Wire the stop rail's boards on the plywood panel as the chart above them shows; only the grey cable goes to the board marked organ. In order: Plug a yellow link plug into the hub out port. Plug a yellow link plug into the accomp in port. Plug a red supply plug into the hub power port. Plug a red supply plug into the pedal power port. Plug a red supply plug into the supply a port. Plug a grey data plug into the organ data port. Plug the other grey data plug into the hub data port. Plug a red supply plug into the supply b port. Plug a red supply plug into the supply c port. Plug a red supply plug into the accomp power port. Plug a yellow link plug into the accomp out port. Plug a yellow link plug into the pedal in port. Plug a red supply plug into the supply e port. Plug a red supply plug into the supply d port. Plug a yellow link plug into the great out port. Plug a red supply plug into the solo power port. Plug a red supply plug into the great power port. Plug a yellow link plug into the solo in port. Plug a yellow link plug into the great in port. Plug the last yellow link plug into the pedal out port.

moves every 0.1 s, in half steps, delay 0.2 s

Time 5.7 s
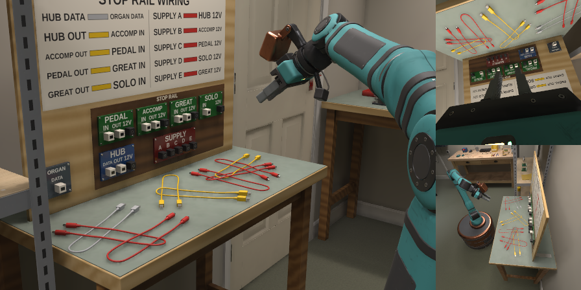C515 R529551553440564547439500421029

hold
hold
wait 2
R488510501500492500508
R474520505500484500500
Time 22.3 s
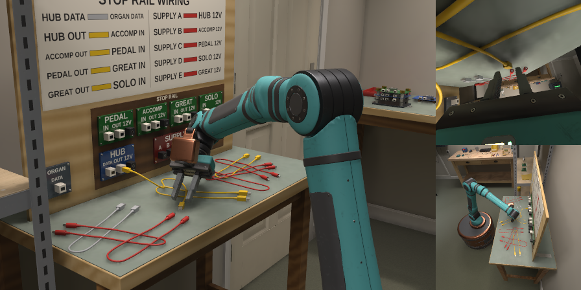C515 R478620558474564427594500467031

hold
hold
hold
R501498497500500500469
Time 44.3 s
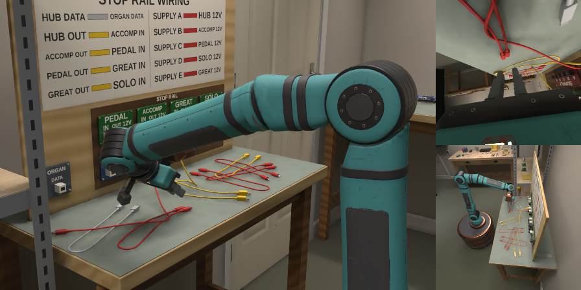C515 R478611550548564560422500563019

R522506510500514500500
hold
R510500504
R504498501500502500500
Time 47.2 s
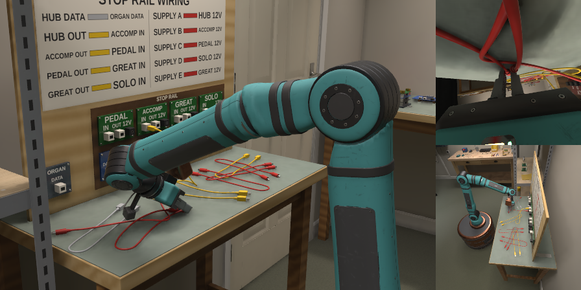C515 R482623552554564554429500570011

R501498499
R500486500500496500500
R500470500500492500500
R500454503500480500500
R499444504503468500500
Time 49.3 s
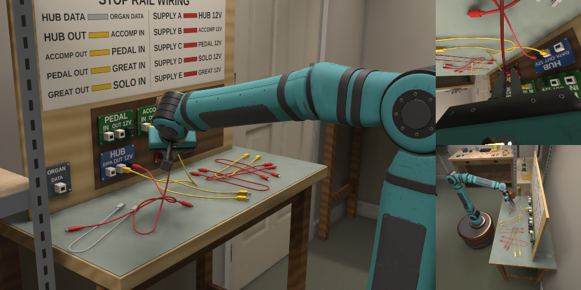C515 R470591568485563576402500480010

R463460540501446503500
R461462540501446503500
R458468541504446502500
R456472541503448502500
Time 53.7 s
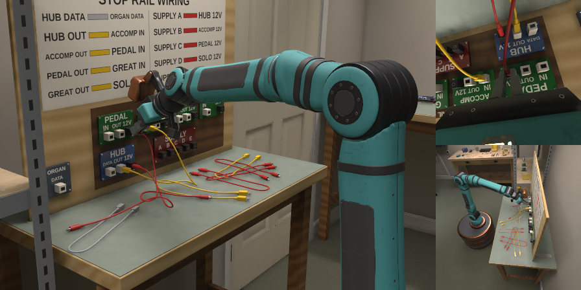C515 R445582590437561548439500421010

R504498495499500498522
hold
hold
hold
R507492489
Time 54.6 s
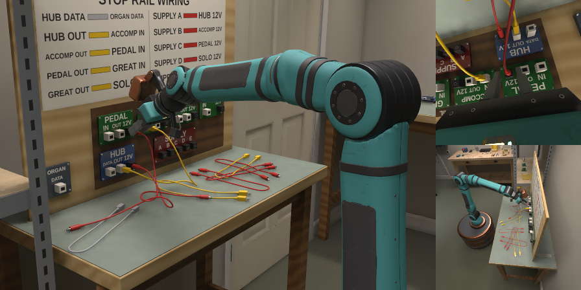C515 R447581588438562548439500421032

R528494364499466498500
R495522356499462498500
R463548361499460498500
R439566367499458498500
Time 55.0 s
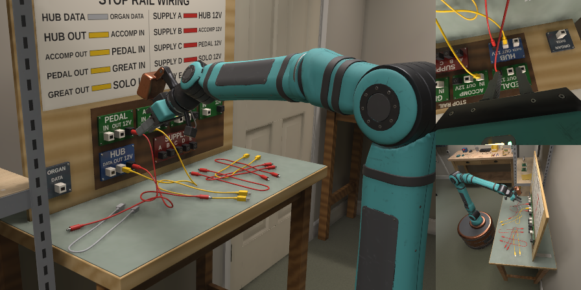C515 R453578572432562539450500413032

R425576374499458498500
R418580378497458499500
R416582381497458499500
R417584384498458499500
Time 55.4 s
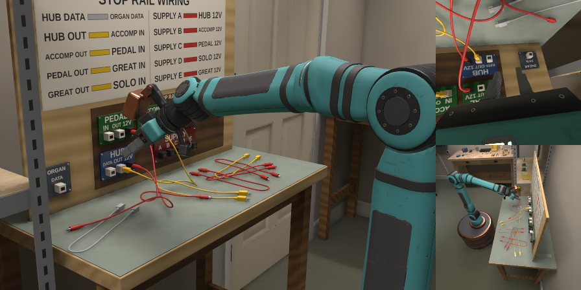C515 R444588552426563524470501405032

R412584387500458498500
R413582395500460498500
R415576409500462498500
R427564429498468498500
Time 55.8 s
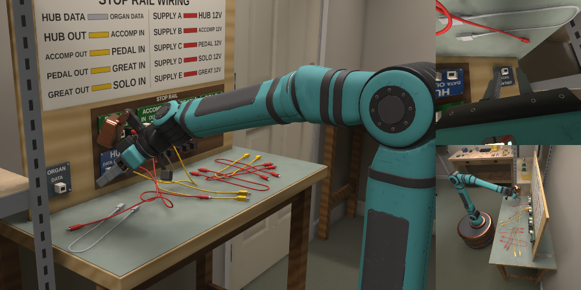C515 R431600534423564507491501400032

R441550449498478500500
R459534467498486500500
hold
hold
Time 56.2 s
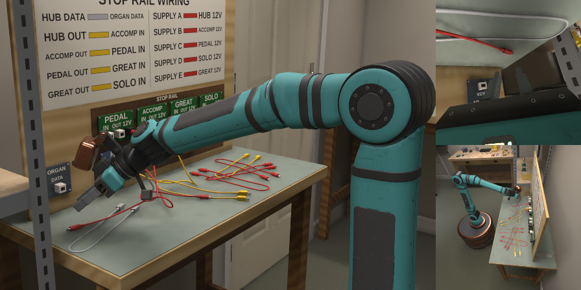C515 R420610524424564495507500400032

R496500496
hold
hold
hold
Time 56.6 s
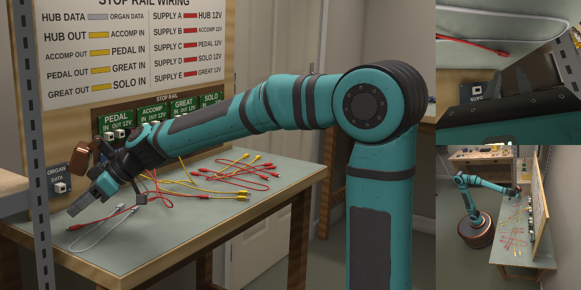C515 R418612522424564493509500400032

hold
hold
R502498500
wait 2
R502514502500498500510
R502530504500496500500
R503546506
R501550506500496500500
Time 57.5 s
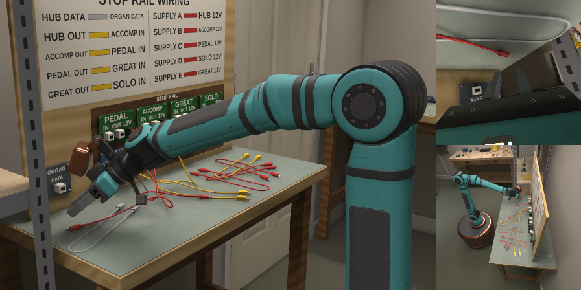C515 R418612522424564493509500400033

R502544502
R502534500
hold
hold
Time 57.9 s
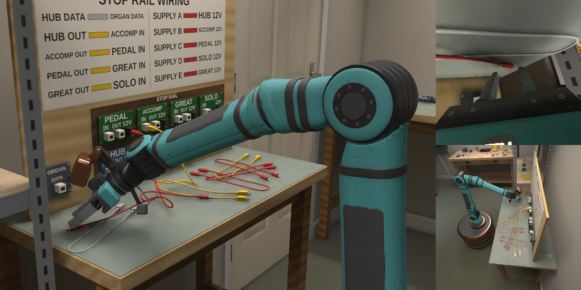C515 R418620523424564491511500401042

hold
hold
hold
R500498498500500500460
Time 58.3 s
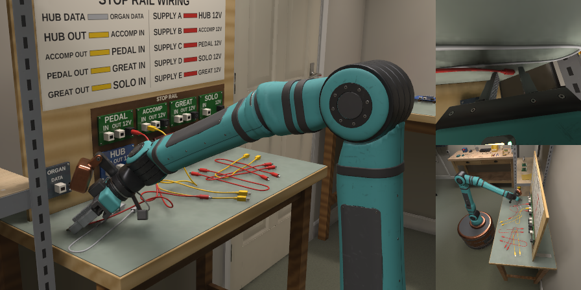C515 R418623523424564491512500401042

R500498498500500500460
R502498498502500500461
hold
hold
hold
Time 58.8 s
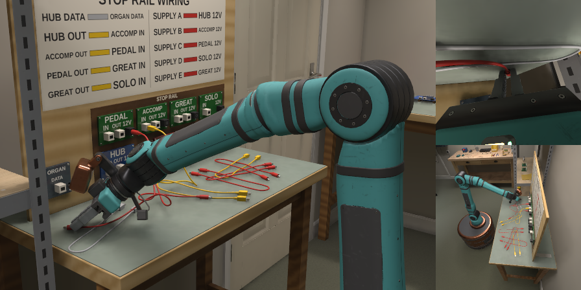C515 R418623523424564491512500401011

R506490499
R516474498500502500500
R539454496500508500500
R571438492500514500500
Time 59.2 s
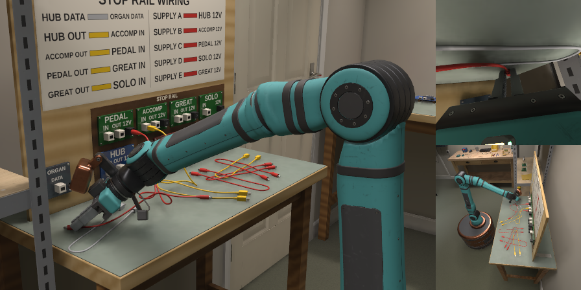C515 R418623523424565491512500401011

R600432503500522500500
R621436523500526500500
R625446553500528500500
R618460583500530500500
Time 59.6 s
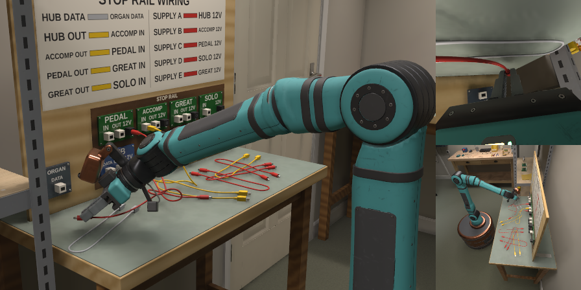C515 R426615523424564496506500400011

R610474606500530500500
R602482621500530500500
R596486630500530498500
R594488635500530498500
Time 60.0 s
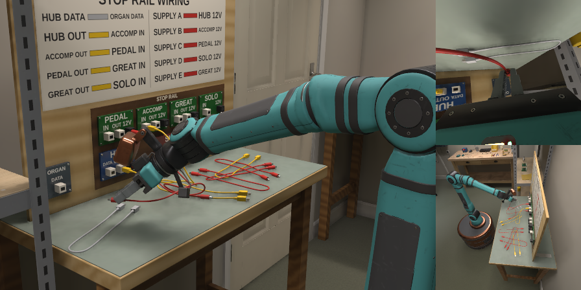C515 R445608533423564507491500400011

R594488636502530498500
R594490636502530500500
R594488635502530500500
R594488635500530500500
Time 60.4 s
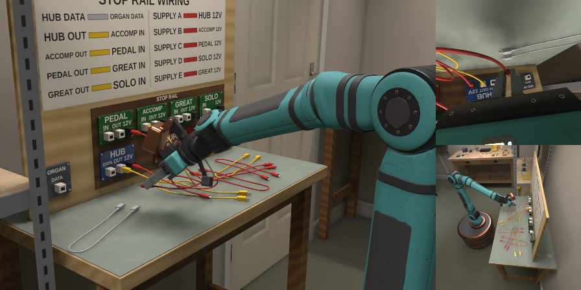C515 R459606553426564518476499403011

R591490638500532500500
R582492642500532500500
R558496647502530499500
R526500652502530499500
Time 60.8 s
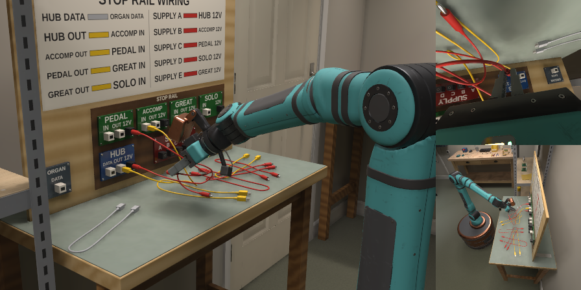C515 R473604574429564530461499408011

R490508643502528499500
R463512625502526499500
R452512596500520500500
R453508570
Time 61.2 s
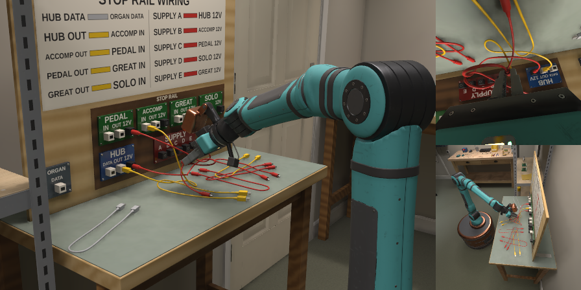C515 R480604597435564540447499415011

R465504544501508502500
hold
hold
hold
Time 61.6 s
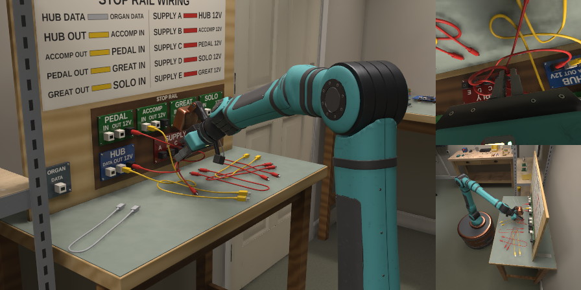C515 R473606610439565545440499420011

R499498498
hold
hold
hold
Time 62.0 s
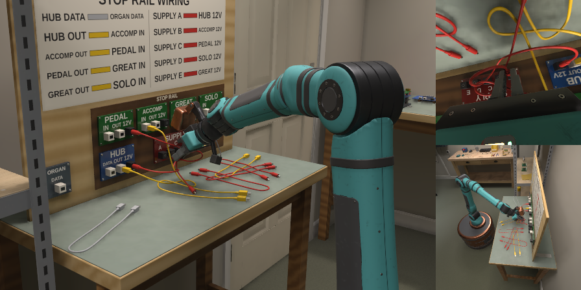C515 R472607611439564546439499421011

hold
R500496497
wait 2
R491496505500498500500
R483498511
R478498514
R478498514502498499500
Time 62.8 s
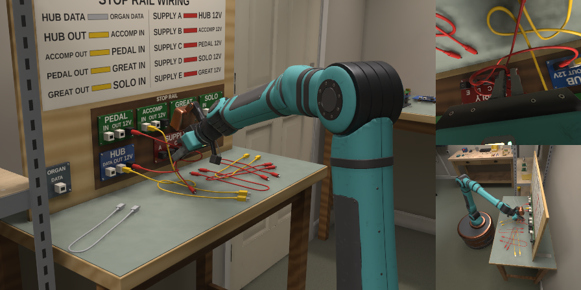C515 R471606611439564546439499421011

R483496510
R484496509
R488496507
R488496507
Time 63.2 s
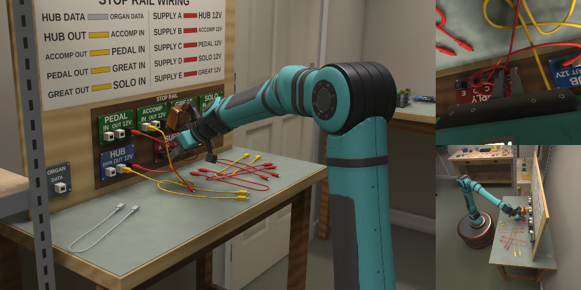C515 R468607614439564546440500420011

R488496507
R488496507501500502500
R486498508502500503500
R484498509
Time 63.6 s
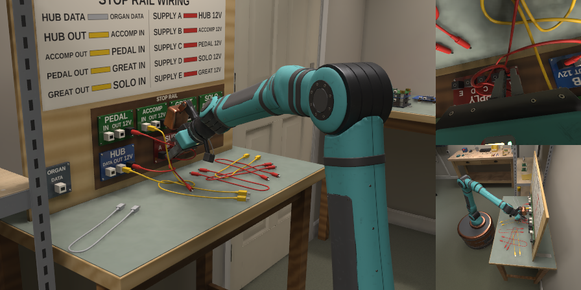C515 R466607615439565546440500420011

R484498509504500505500
R484500509
hold
hold
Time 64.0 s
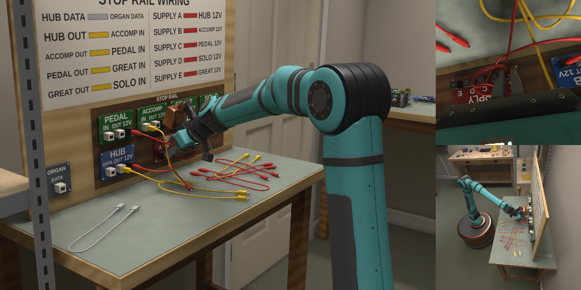C515 R465607616439564546440500420011

R496498501501500502500
R502498496500500500500
R504498495
hold
hold
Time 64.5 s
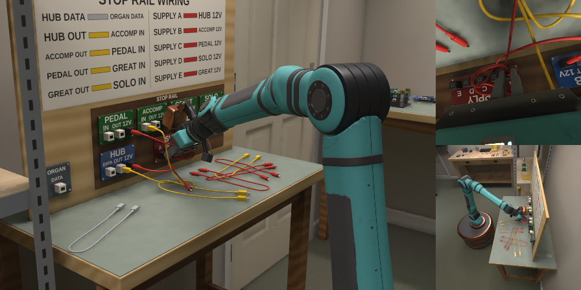C515 R465607616438564546440500420011

hold
R502496496499500498515
hold
hold
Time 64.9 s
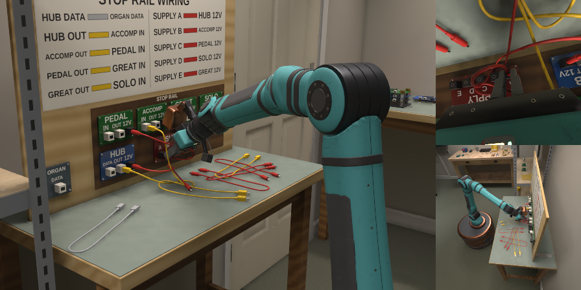C515 R465607616438564546440500420011

hold
R507492492
R518480484
R536460471
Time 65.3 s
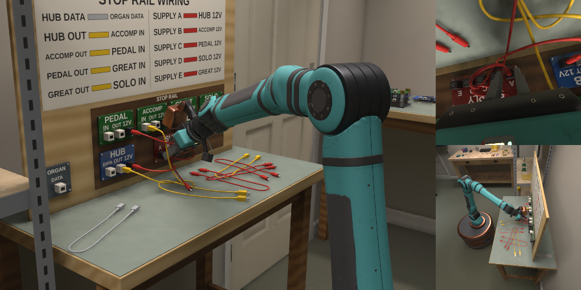C515 R465606616439565546440500420026

R555440456
R566426448
R570424447
R562432453
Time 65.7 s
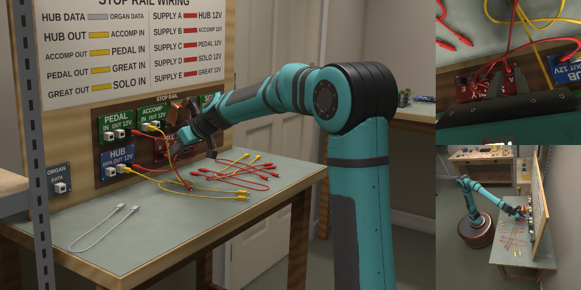C515 R470602612439565546440500420026

R548448461
R532464473
hold
hold
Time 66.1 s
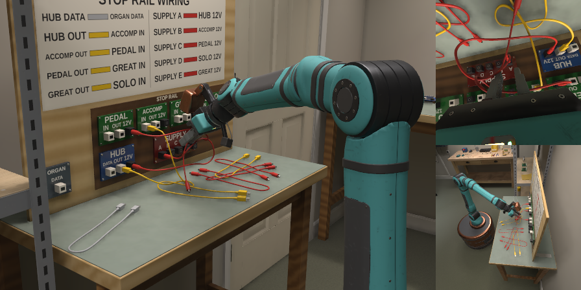C515 R479592605439564546440500420026

R504494495
hold
hold
hold
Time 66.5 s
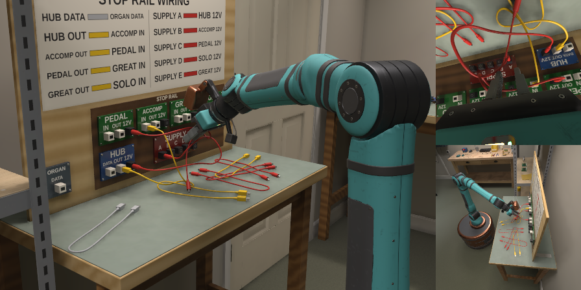C515 R481590604439565546440500420026

hold
R513504490498500497500
R526514481494500492500
R543526470489500486500
R556536461486500481500
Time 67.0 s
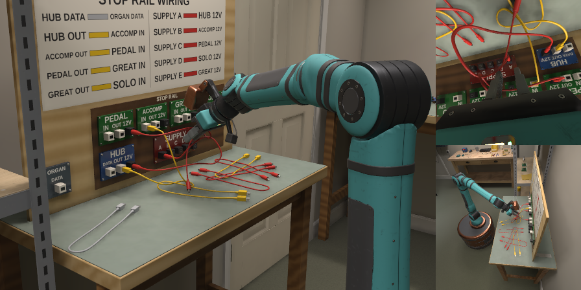C515 R482590603439565545440500420026

R565542456483502478500
R571546452482502476500
R574548452481502474500
R572546453482500473500
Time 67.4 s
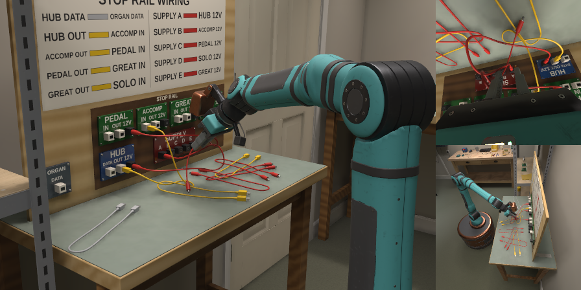C515 R489595599445573541440500420025

R566542455483500475500
R560536460484500479500
R547528467488502484500
R536520475490502487500
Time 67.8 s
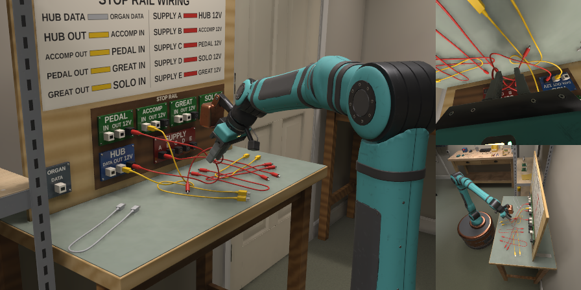C515 R500603592455583534440500420026

R522512483
R511506489496500495500
hold
R502498496
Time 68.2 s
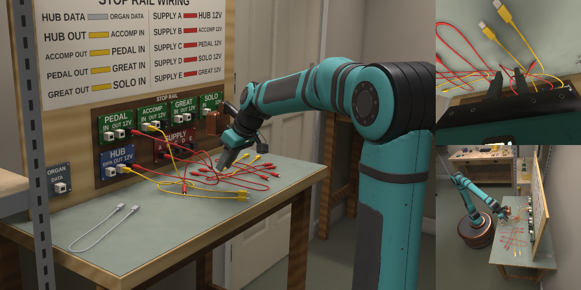C515 R506607588462588529439500421026

hold
hold
R491498489502506503500
R481502482505512506500
R469504471510522510500
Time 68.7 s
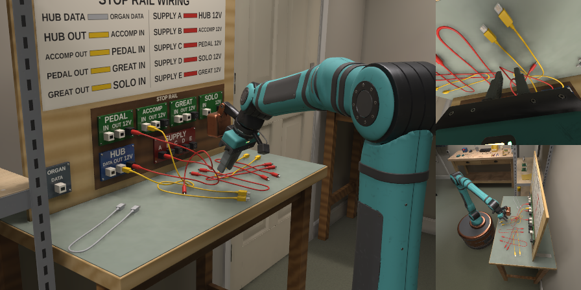C515 R507607587463588529439500421026

R462504466514532514500
R458506463518538518500
R456504462521542519500
R455506463522544518500
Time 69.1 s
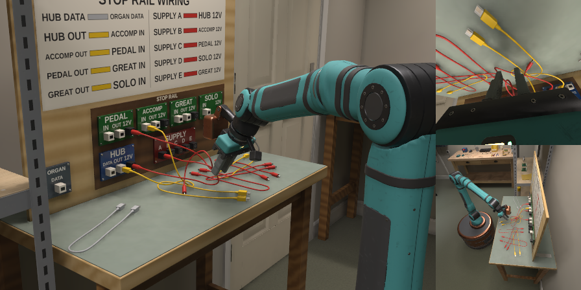C515 R502608583462585537430500429026

R458504464524544515500
R459506464525540514500
R462504467523538513500
R463504469521534512500
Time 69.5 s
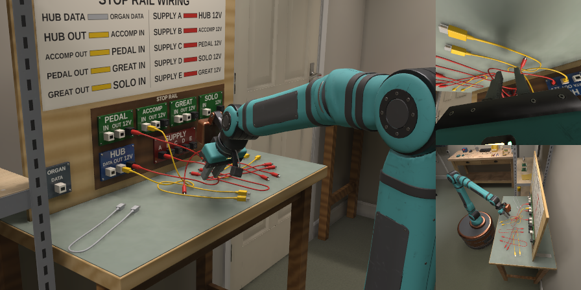C515 R496610578466576555415501447026

R463504476521532511500
R464504479520532509500
R457508493520532508500
R449514511521534508500
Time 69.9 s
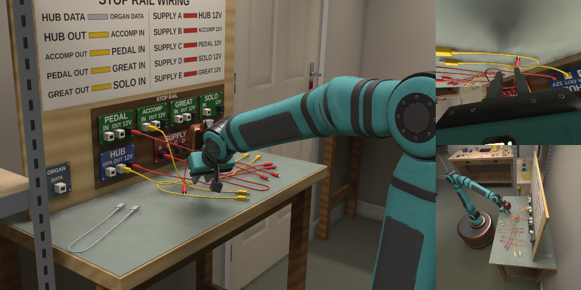C515 R490611574474567569407501464026

R446518538519528506500
R452518564
R465514572
R479512567
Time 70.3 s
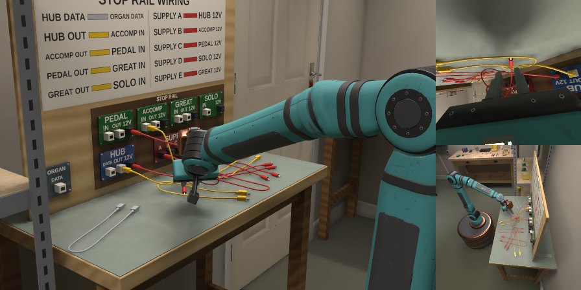C515 R482614576484559579402500480026

R487506546
R495502526
hold
hold
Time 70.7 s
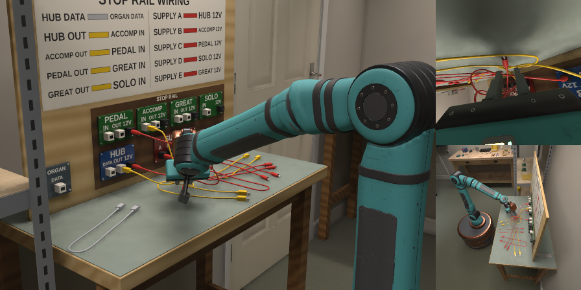C515 R478616586485558580402500482026

hold
R500500498
R503506496
R503514494
R505520495
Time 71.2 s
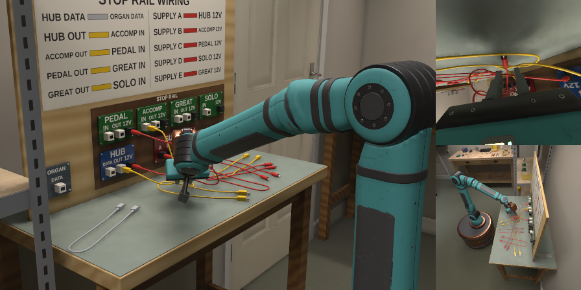C515 R478616587485558580402500482026

R505522495
R503520496
R503516496
R500510498
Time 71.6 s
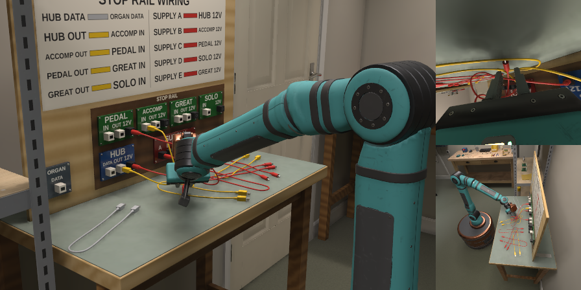C515 R479619586485558580402500482026

hold
R500500498
hold
hold
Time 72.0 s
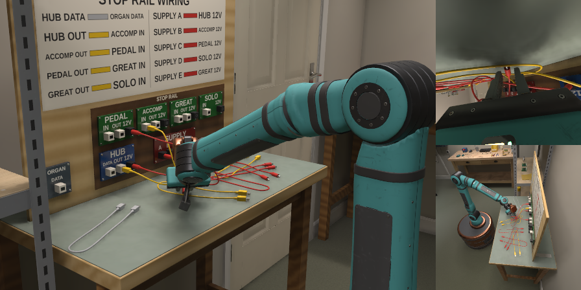C515 R479621586485558580402500482026

R500498498502500500474
hold
hold
R502496498500500500500
R503492496
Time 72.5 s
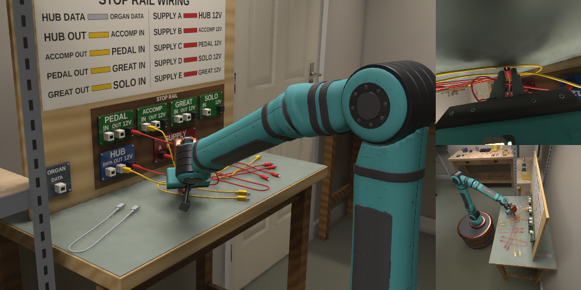C515 R479621586485557581402500482011

R502480490
R503474474498502500500
R503472450498504500500
R506476432492512499500
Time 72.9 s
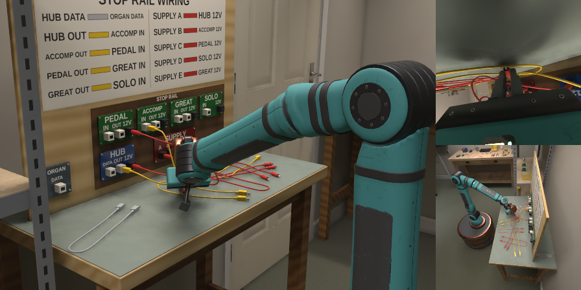C515 R479621586485557581402500482011

R508484420484522499500
R510492416476532498500
R509498414472538498500
R508502414470540499500
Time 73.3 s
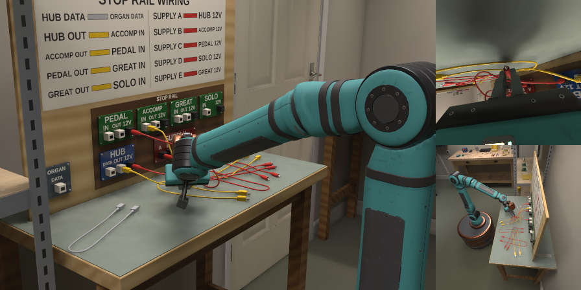C515 R480617577489560579401500487011

R505508414470542501500
R503516420472538502500
R501524430476534502500
R499528444482524502500
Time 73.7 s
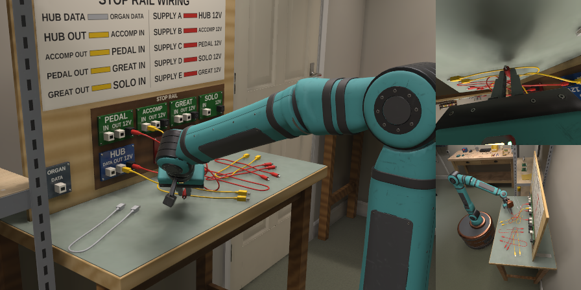C515 R481617565504571570400499507011

R497526458488516502500
R496518472494508501500
R498510484
hold
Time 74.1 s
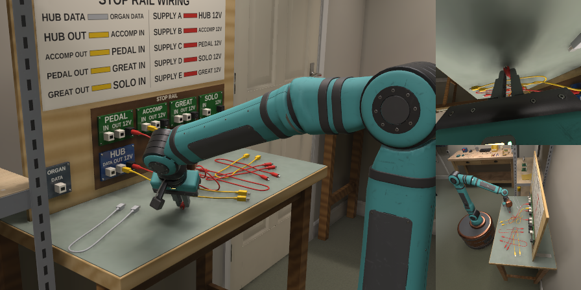C515 R480621555513578561402500522011

hold
hold
R501500498500500500520
hold
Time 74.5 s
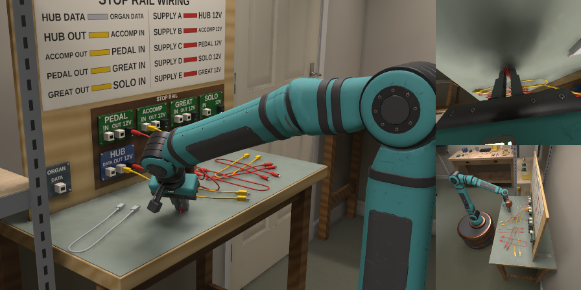C515 R480622554514579560403500523011

hold
hold
R500486500
R498466500502498500500
